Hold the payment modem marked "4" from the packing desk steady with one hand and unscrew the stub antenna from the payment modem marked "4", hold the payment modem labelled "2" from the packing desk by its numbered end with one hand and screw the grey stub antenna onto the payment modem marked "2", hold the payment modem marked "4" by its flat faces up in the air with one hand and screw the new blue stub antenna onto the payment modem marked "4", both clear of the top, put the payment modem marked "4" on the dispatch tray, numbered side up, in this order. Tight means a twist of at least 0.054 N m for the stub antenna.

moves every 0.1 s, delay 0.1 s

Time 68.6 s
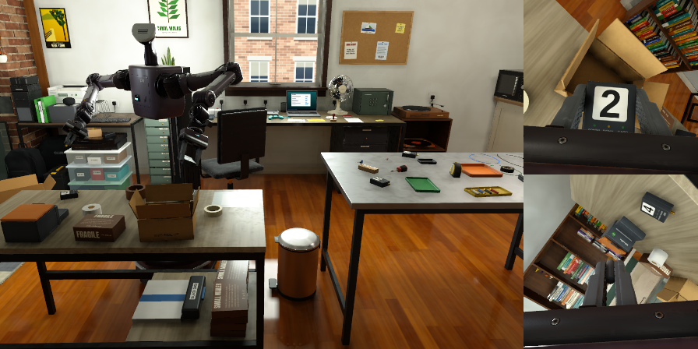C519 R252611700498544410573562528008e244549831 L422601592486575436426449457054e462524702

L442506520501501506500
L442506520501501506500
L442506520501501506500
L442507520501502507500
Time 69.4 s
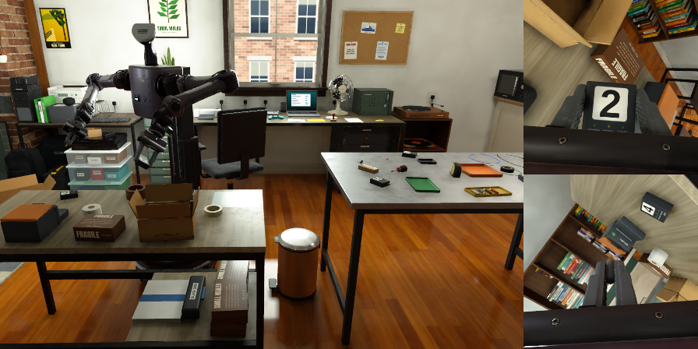C519 R252611700498544410573562528008e244549831 L371608609470573438435437457054e458532685

L443506521501501506500
L443506521501502506500
L444506522502502506500
L444507524502502506500
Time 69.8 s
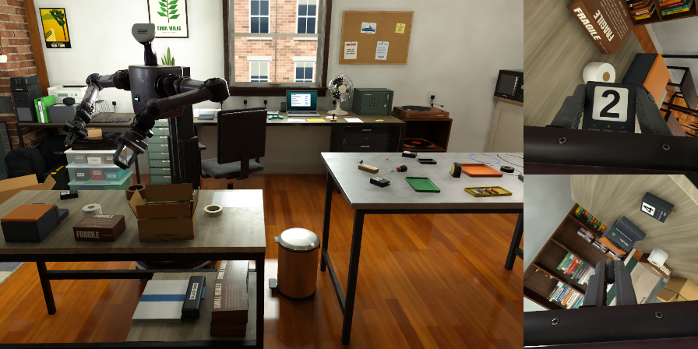C519 R252611700498544410573562528008e244549831 L345611618462571441440432457054e448539667

L445507525502503505500
L446507526502503505500
L447507529502504505500e454518473
L447507531502505505500
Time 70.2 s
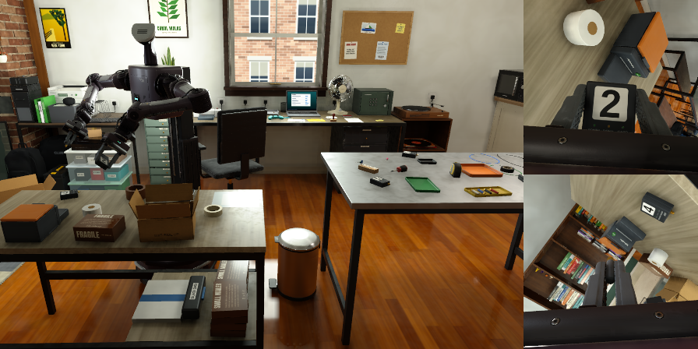C519 R252611700498544410573562528008e244549831 L324614627455570444444429457054e431549652

L448507532502505505500
R501499501 L450508534503505504500
L451507535502506504500
L451508536502506504500e453517495
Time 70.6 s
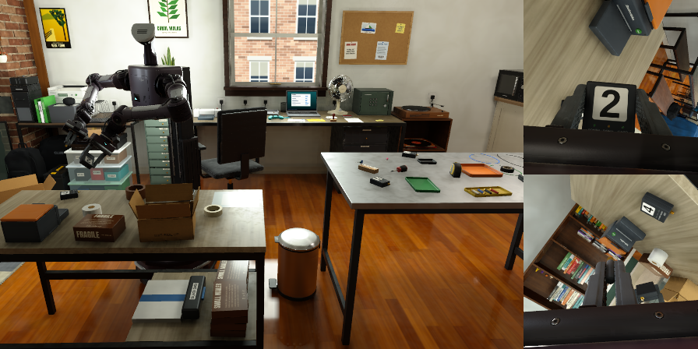C519 R252611700498544410573562528008e244549831 L300618641447568450446427458054e409557644

L452508537503506504500e454515498
L452507537503507504500e455514502
L452508536502507504500e456513505
L452507535502507505500e456510509
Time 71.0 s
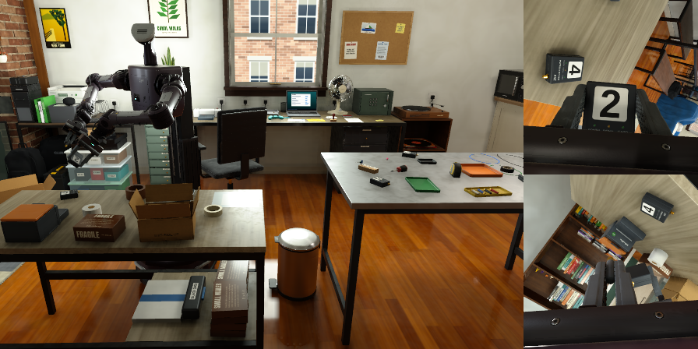C519 R252611700498544410573562528008e244549831 L279622657439567458446426461054e389565644

L455507535503506504500e458508510
L458506532503506504500
L468504524502505503500
L481502515501503503500
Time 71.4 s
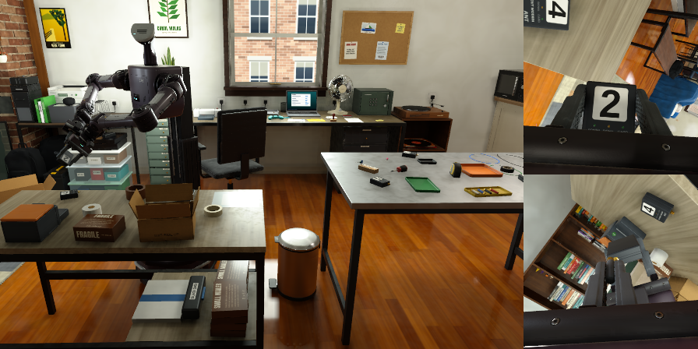C519 R252611700498544410573562528008e244549831 L256626674431564467447424463054e370569648

L493501506
hold
hold
L501499500
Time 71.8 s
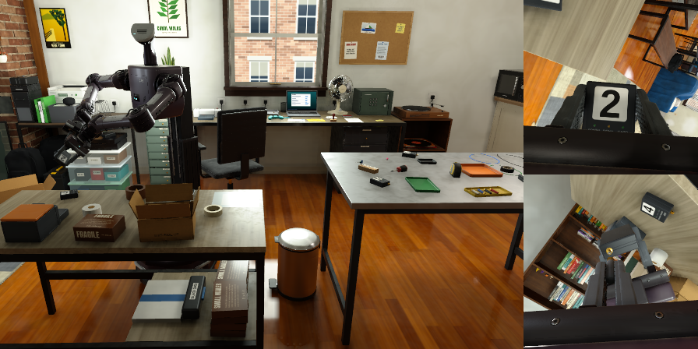C519 R252611700498544410573562528008e244549831 L252627676429563469447423464054e366570650

hold
R501500499
R501501497
R500502494
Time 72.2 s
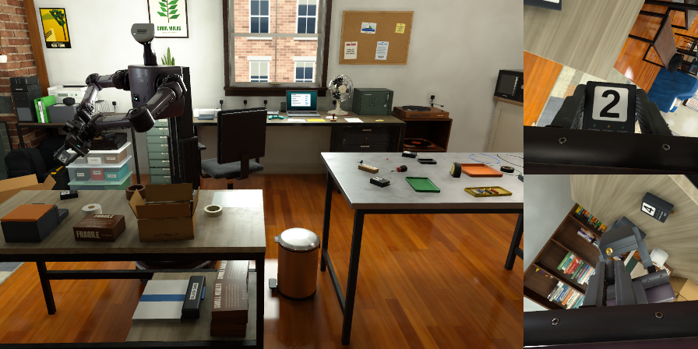C519 R252611700498544410573562528008e244549831 L252627677429563469447423464054e366570650

R500502492
R501503492e493500488
R501503493e494501489
R500501494
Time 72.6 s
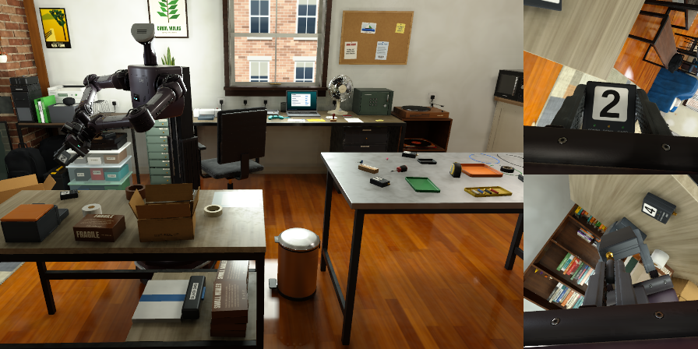C519 R252613696498544410573562528008e242550827 L252627676429563469447423464054e366570650

R502502496
R501500497
R501500498 L501498502500501500500
hold
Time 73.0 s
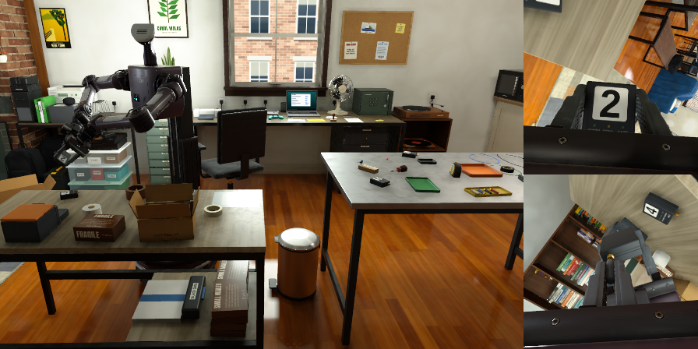C519 R251613695498544410573562528008e241551825 L252627676430563468447423463054e366570650

hold
R501500499500511478500
R501499499500522455500
R501499499499526447500
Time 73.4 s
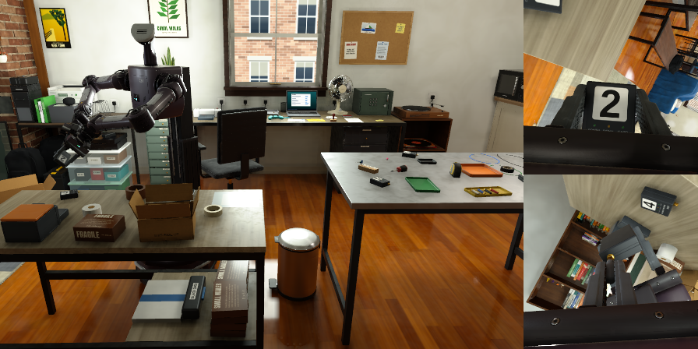C519 R251614695498544410582552523008e241551825 L252627676430564468447423464054e366570650

R501500499499526447500
R501500500499526447500
R501499500499526447500
R501499501499526446500
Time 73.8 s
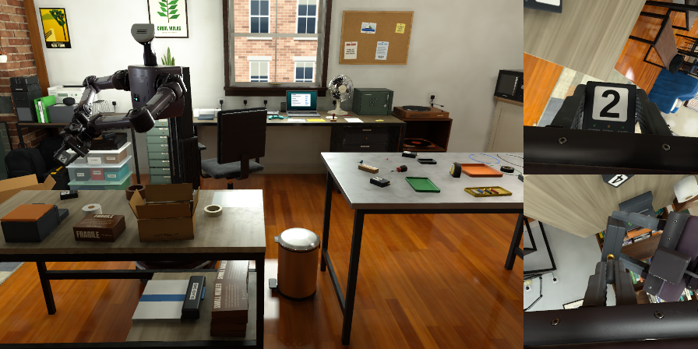C519 R251613695498544410592467481008e241552826 L252627676430564469447423464054e366570650

R502499502499526446500
R502498503499526447500
R502498503499525447500
R502498502499525447500e499497499
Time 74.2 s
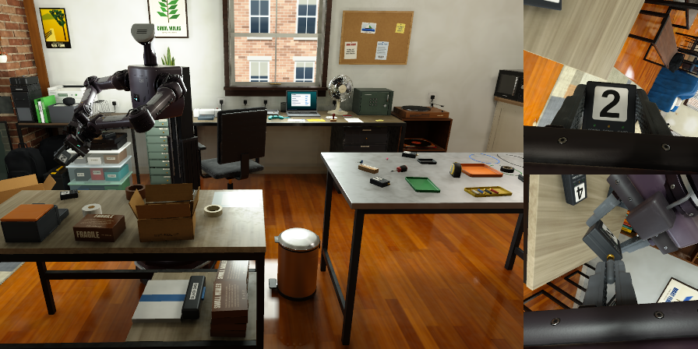C519 R250613696497544410527414457008e242552827 L252627677429563469447423464054e366570650

R502499501499525447500
R502499501499525447500
R503499501499526446500
R503499502499526447500
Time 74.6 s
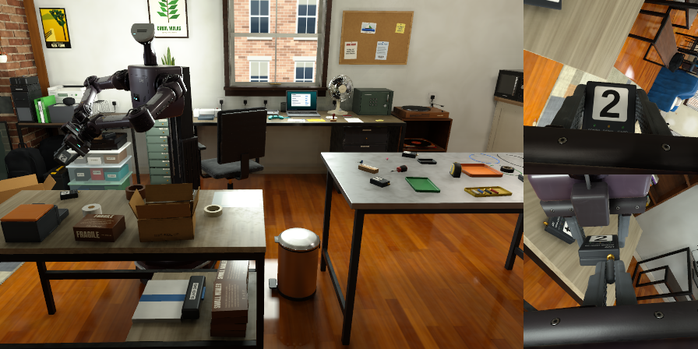C519 R251613696497544410442426465008e242552827 L252626677429563469447423464054e366570650

R503499501498525447500
R502499501498525447500
R502498501499525447500
R502498501499525447500
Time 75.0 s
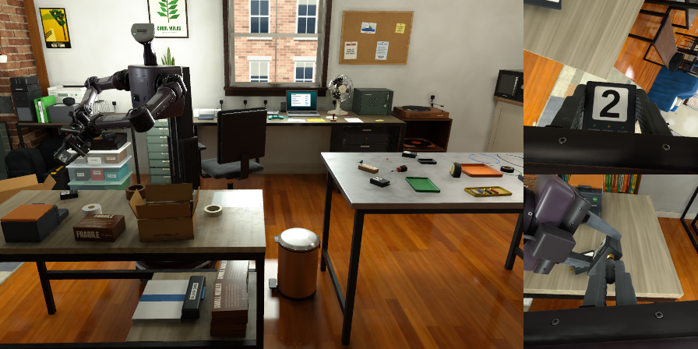C519 R251614696497544410400494500008e243553828 L252626677429563469447423464054e366570650

R502498501499526446500
R502498501499526447500
R502498501499526447500
R502498501498526447500
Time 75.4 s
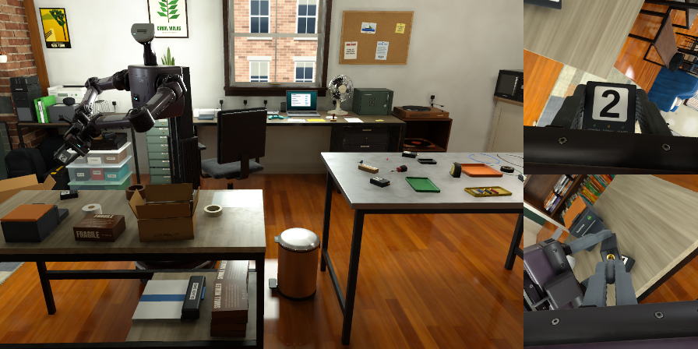C519 R251614696497544410434566535008e243554828 L252626677429564469447423464054e366570650

R502498501498524451500e499499499
R501498501499514469500
R501498501500505489500
hold
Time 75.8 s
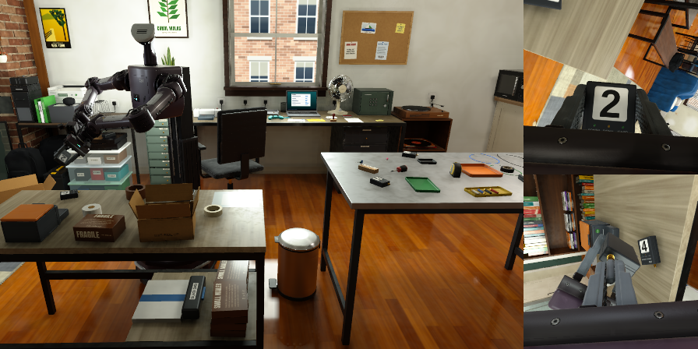C519 R251613696498544410492589544008e243554828 L252626677429564469447423464054e366570650

hold
R501498501500499501510 L502500498
R501498501500499501509
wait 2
R501499502
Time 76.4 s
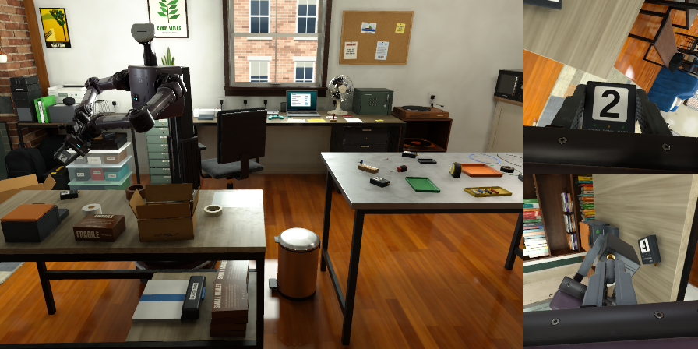C519 R251613696498544410493589544011e243554828 L252627677429564469447423464054e366570650

hold
R501500500500498504500
R501499500500489522500
R502499500501480541500
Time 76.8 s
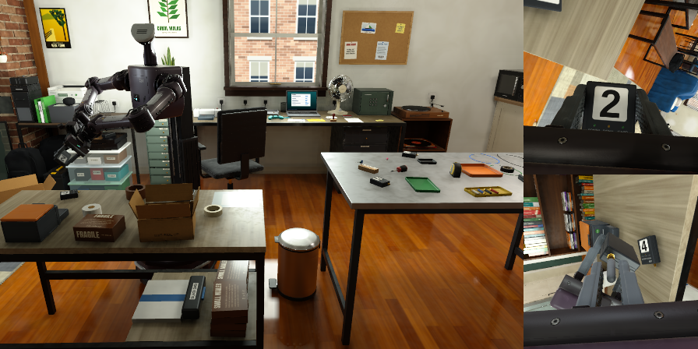C519 R251613696498544410490589544017e243554828 L252627676429564469447423464054e366570650

R502499500501476550500
R502499500501474552500
R501500500501474552500
R501500500501475552500
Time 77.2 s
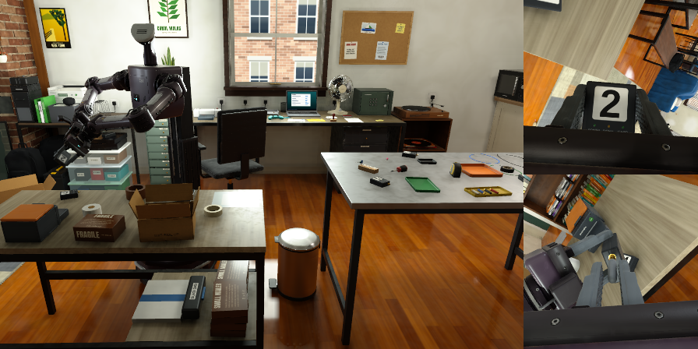C519 R252613696498544410423557530017e243553828 L252627676429563469447423464054e366570650

R501499500501475552500
R501499500501475552500
R501499500501475552500
R501499500501475552500e497496496
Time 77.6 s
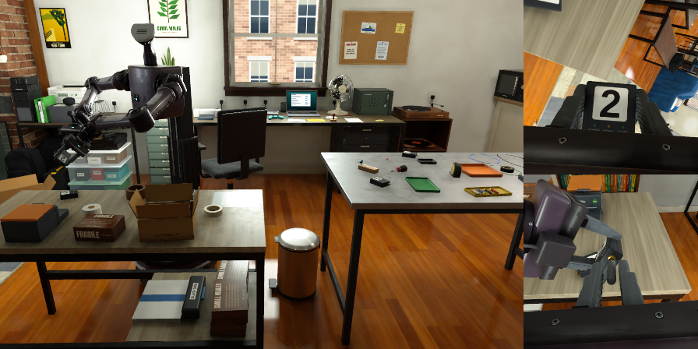C519 R251613696498544410402483494017e243553828 L252627676429564469447423464054e366570650

R502499500501474552500
R501499500501474552500
R502500501501475552500
R501499500500475552500
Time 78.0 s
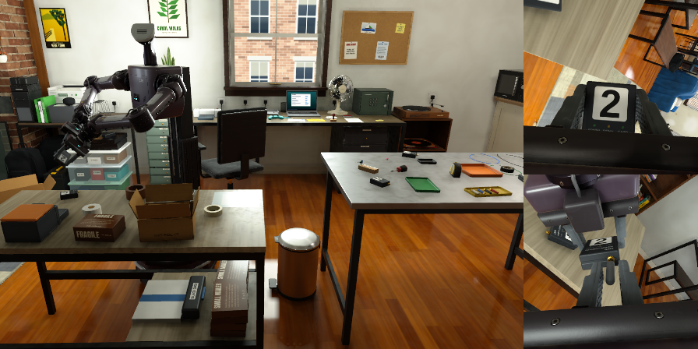C519 R251613696498544410451422462017e242552827 L252627676429564469447423464054e366570650

R501499500501475552500
R501499500501475552500
R502499500501475552500
R501500500501474552500
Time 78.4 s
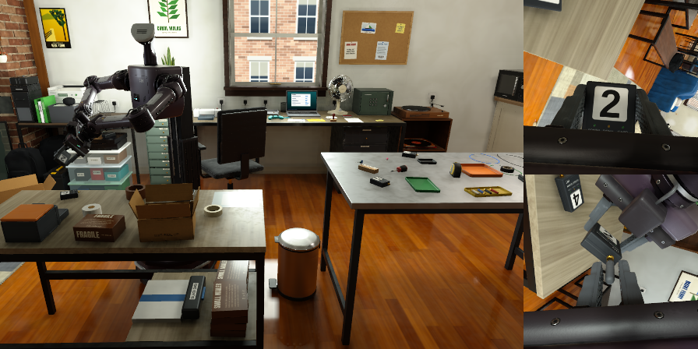C519 R251613696498544410536416458017e242552827 L252627676429564469447423464054e366570650

R501499500501474551500
R501499500501475551500
R502499500501475552500
R502499500500474552500
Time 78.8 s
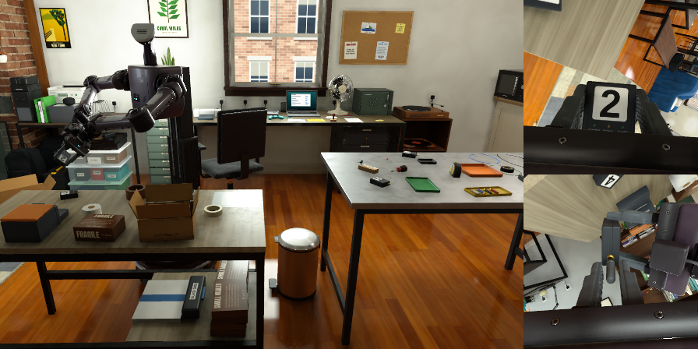C519 R251613696498544410594471484017e242551827 L252627676429564469447423464054e366570650

R501499500501474552500e498498496
R501500500501477548482
R502499500500485530500
hold
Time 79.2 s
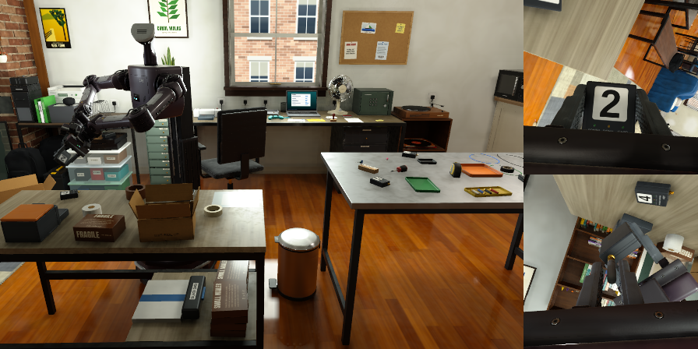C519 R251613696498544410591538517017e242551826 L252627676429563469447423464054e366570650

hold
R501499500
hold
R501499500500500501500
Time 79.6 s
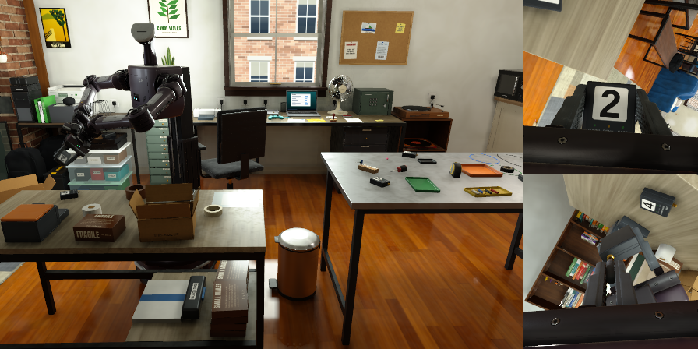C519 R251613696498544410581553524009e242551827 L252627676429564469447423464054e366570650

hold
hold
R501499500500511478500
R501499500499522455500
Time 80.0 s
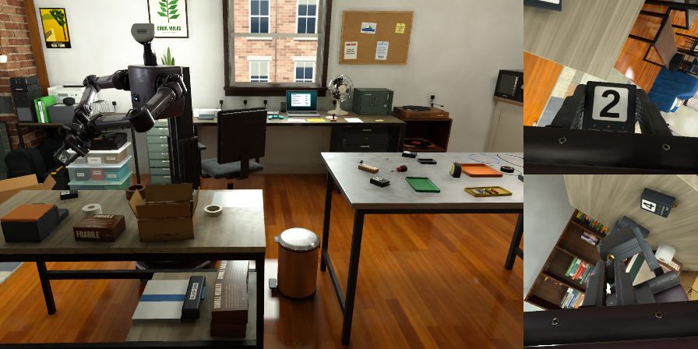C519 R251613696498544410581553524009e242551827 L252627676429564469447423464054e366570650

R501499500499526447500
R502499500499526447500
R502499500499526447500
R502499500499526447500e498499496
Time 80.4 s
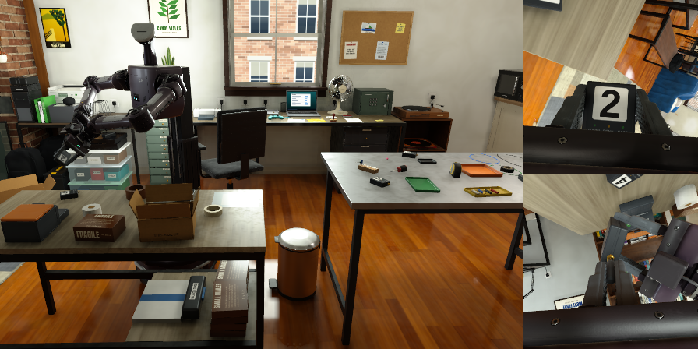C519 R251613696498544410598484490009e242552827 L252627676429564469447423464054e366570650

R502499500500526447500
R502499500500525447500
R502500500499525447500
R502499500499526447500
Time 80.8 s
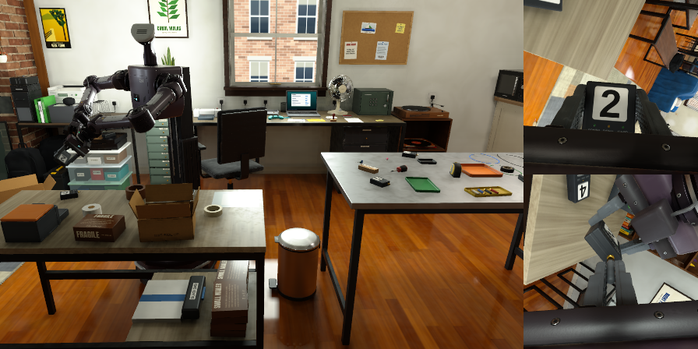C519 R251613696498544410546421460009e242551827 L252627676429564469447424463054e366570650

R502499500499526447500
R502499500499525447500
R502499500499525447500
R502499500499526447500
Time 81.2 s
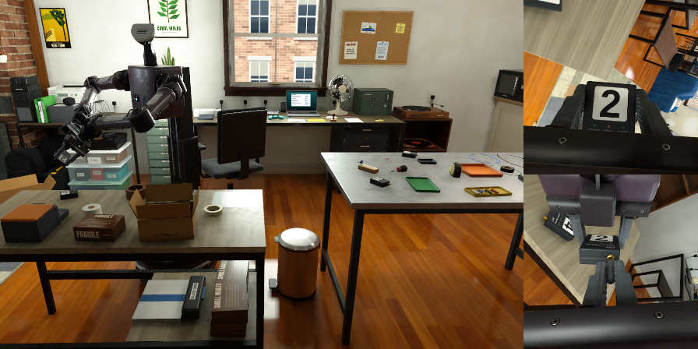C519 R251613696498544410449422463009e242552827 L252627676429564469447423464054e366570650

R502499500499526447500
R502499500498525447500
R502499500498525447500
R501498500499525447500
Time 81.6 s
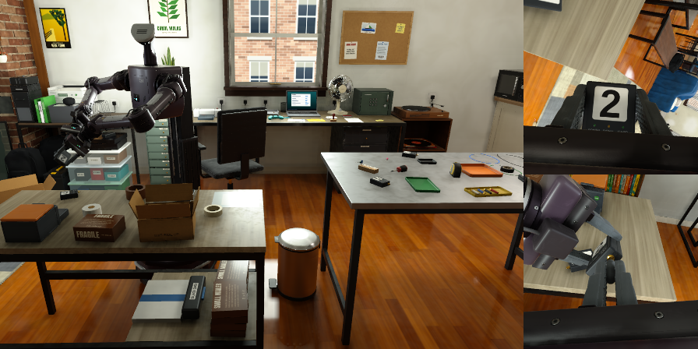C519 R251613696497544410401486496009e243553828 L252627676429564469447423464054e366570650

R501498500499526447500e499500497
R501499500499526447500
R501499500498526447500
R501499500498526447500
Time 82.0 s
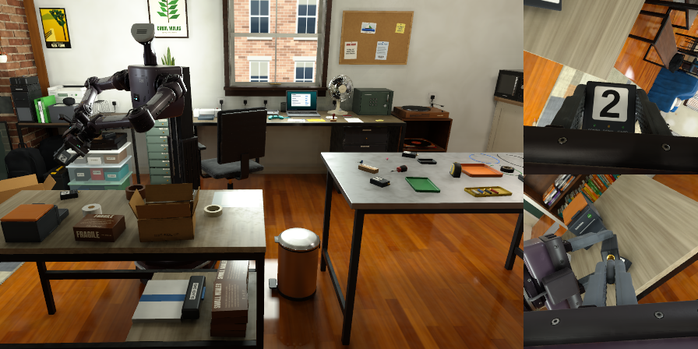C519 R251613696498544410427561532009e243553828 L252627676429564469447423463054e366570650

R501498500499526447500
R501498500499524451510
R502499500499515470508
R502499500499505489500
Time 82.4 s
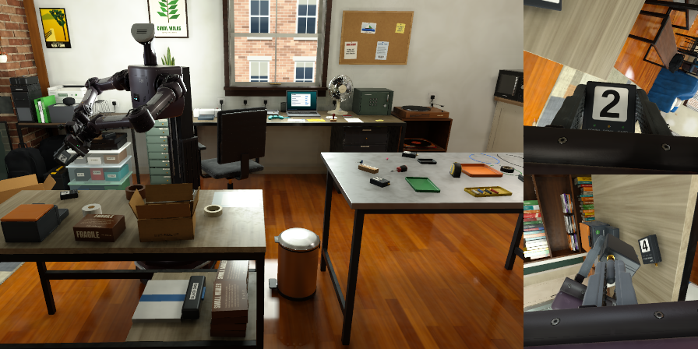C519 R251613696498544410501590544009e243554828 L252627676429564469447423463054e366570650

hold
R501500501
hold
hold
hold
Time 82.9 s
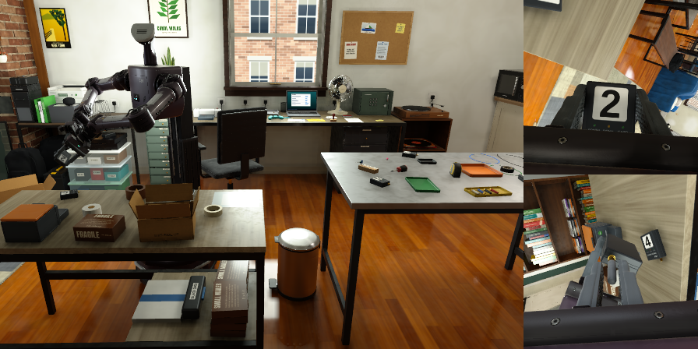C519 R251613696498544410506590544017e243554828 L252627676429564469447423464054e366570650

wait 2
R501499500501490521500
R501499500501480542500
R502499500501476549500
R502499500501476550500
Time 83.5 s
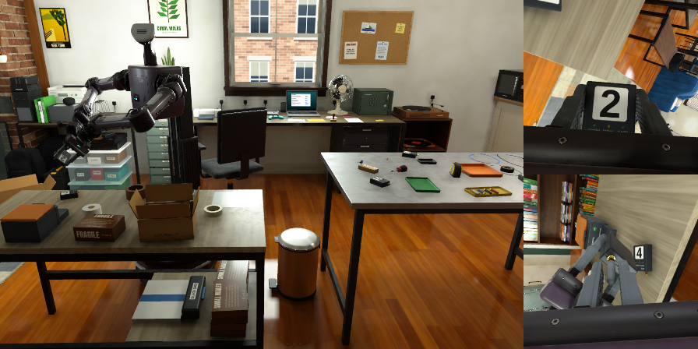C519 R251613696498544410462583541017e243554828 L252627676429564469447423464054e366570650

R502499500501476550500e497496497
R502499500501475550500
R501499500501476550500
R501500501501476549500
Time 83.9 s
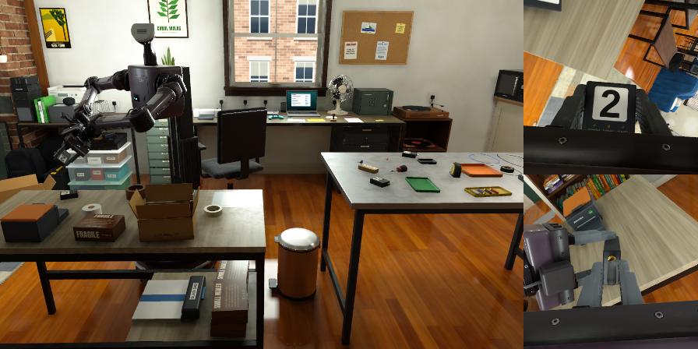C519 R251613696498544410406529516017e243553828 L252627676429563469447423464054e366570650

R501499500501476549500
R501499500501476550500
R502500500501476550500
R502499501501476550500
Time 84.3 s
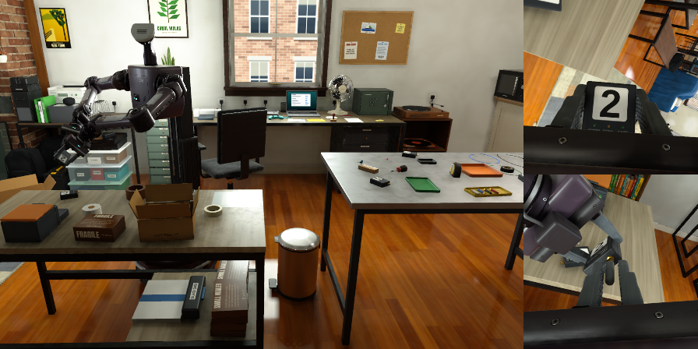C519 R251613696498544410408465485017e243553828 L252627676429564469447423464054e366570650

R501499500501476549500
R501499500501476549500
R502499500501476550500
R502499500501476550500
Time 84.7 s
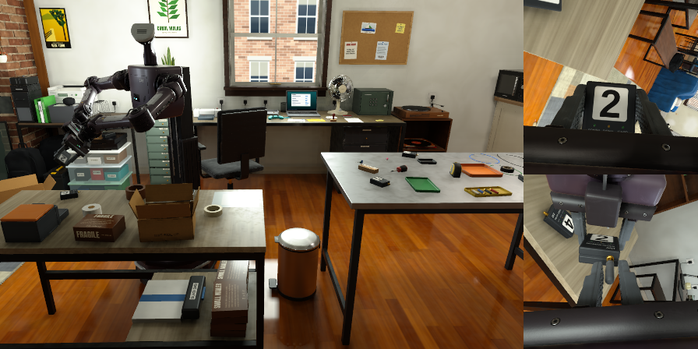C519 R251613696498544410477413458017e242553827 L252627676429564469447423464054e366570650

R501499500501476549500
R501500501501476549500e497495496
R501500501501475549500
R501498500501475550500
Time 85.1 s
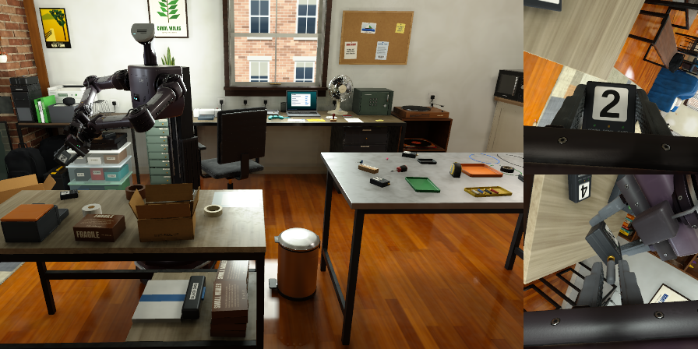C519 R251613696498544410547422460017e242551827 L252627676429563469447423464054e366570650

R502499500501476550500
R502499500500476549500
R502500500501476549500
R501499500501476550500
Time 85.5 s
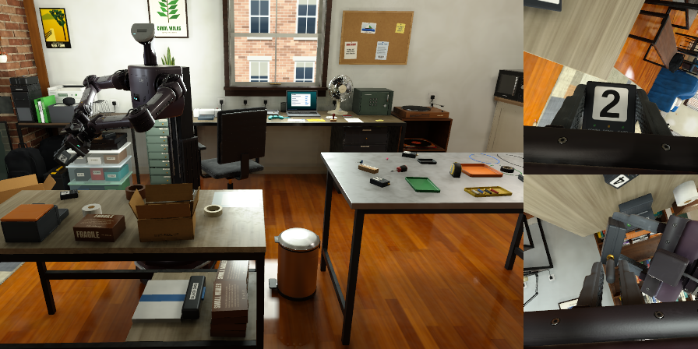C519 R251613696498544410599489492017e242551827 L252627676429563469447423464054e366569650

R502499500501475550500
R501499500501477546500
R501499500500486529500
hold
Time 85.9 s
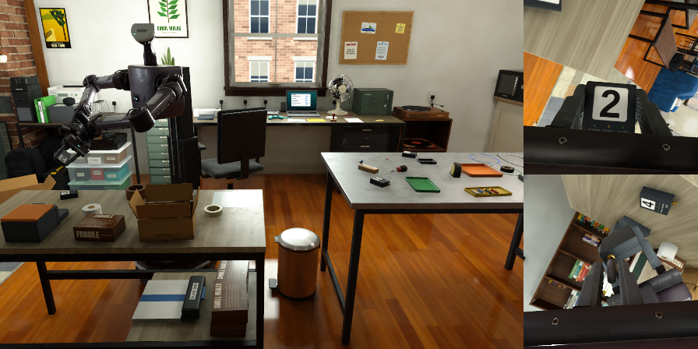C519 R251613696498544410580554525017e242550826 L252627676429564469447423464054e366569650

hold
R502499501500500500483
hold
hold
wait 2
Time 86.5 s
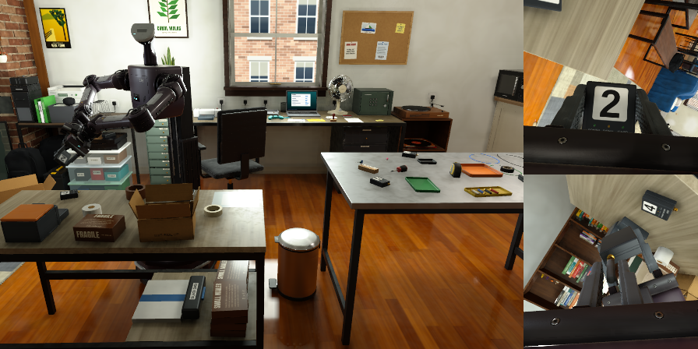C519 R251613696498544410578557526015e242550827 L252627676429564469447423464054e366569650

hold
hold
hold
R501499500500511478500
R501499500499522455500
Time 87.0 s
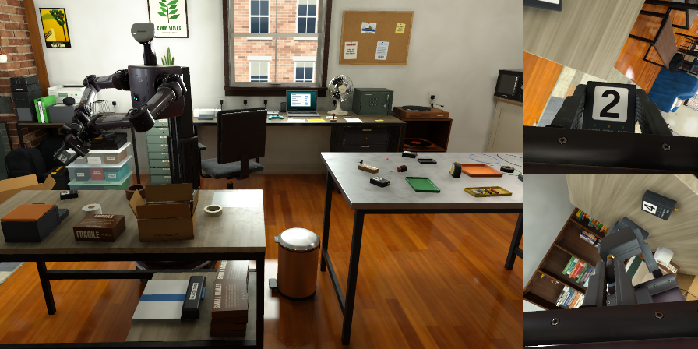C519 R251613696498544410581553524008e242550827 L252627676429564469447423464054e366570650

R501499500499526448500
R501499500499526447500
R502499500499526447500
R502500500499526447500
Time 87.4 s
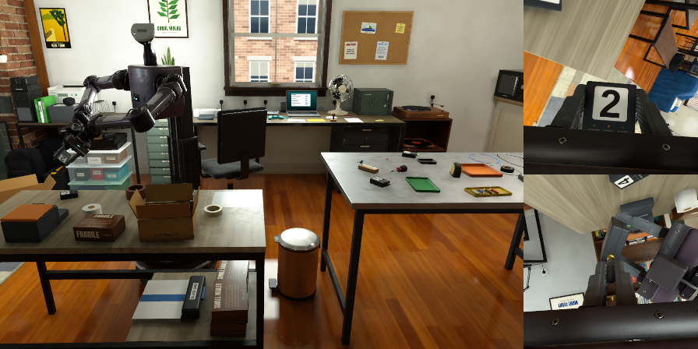C519 R251613696498544410599488492008e242551827 L252627676429564469447423464054e366570650

R502499500499525447500e499501496
R502499500499525447500
R502499500499525447500
R502499500499526447500
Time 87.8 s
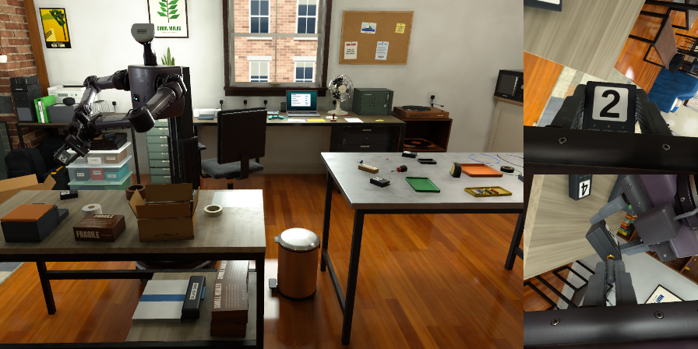C519 R251613696497544410541418459008e242552827 L252627676429564469447423464054e366570650

R502499500499525447500
R502499500499525447500
R502499500499525447500
R502499500499525447500
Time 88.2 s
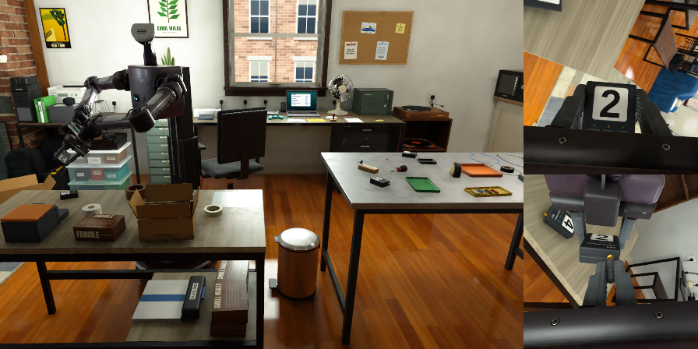C519 R251613696497544410454420462008e242553828 L252627676429564469447423464054e366570650

R502499500499526446500
R502499500499526447500e499501497
R502499500499525447500
R502498500498525447500
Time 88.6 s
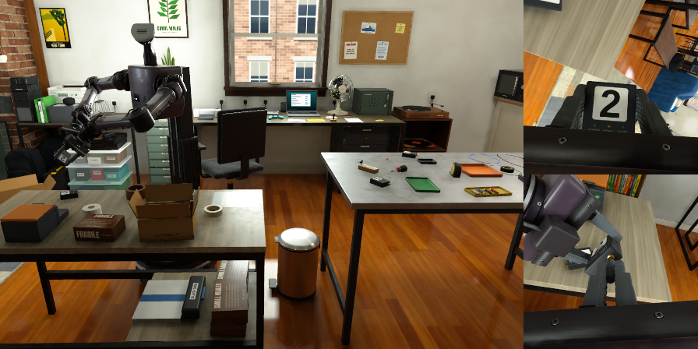C519 R251613696497544410402482494008e243553828 L252627676429564469447423464054e366570650

R501499500498526447500
R501499500499526447500
R501498500499526447500
R501499500499526447500
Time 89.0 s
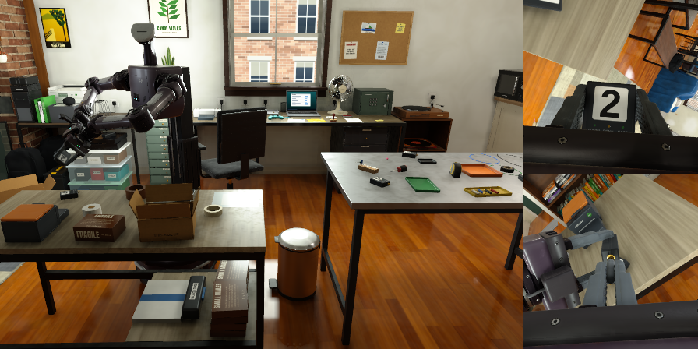C519 R251613696498544410424557530008e243554828 L252627676429564469447423464054e366570650

R501499500498526447500e499500498
R501499500499524450510
R501499500499515469509
hold
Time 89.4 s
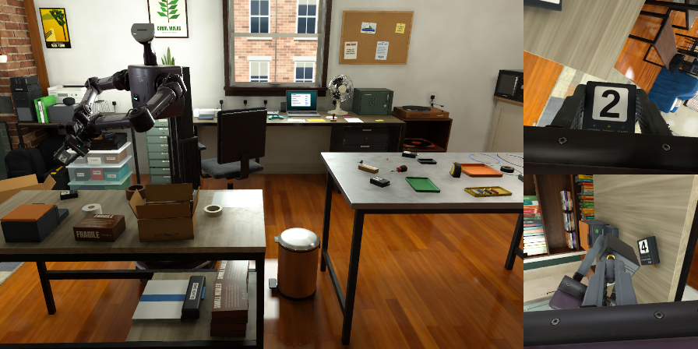C519 R251613696498544410496590544008e243554828 L252627676430564469447423463054e366570650

R501499500500501499500
hold
hold
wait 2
R502499501500489522500
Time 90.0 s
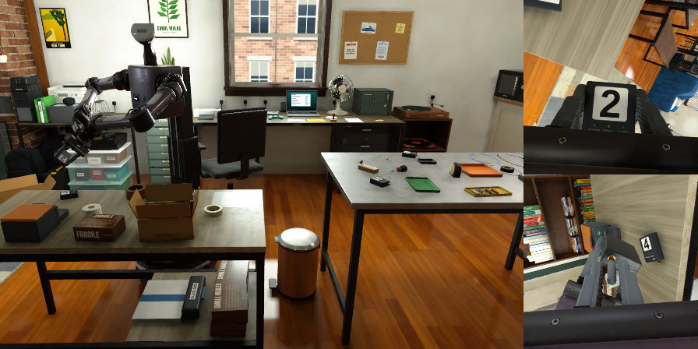C519 R251613696498544410500590544017e243554828 L252627676429564469447423464054e366569650

R502499501501478544500
R502499500501474552500
R501499500501474553500
R501499500501475553500
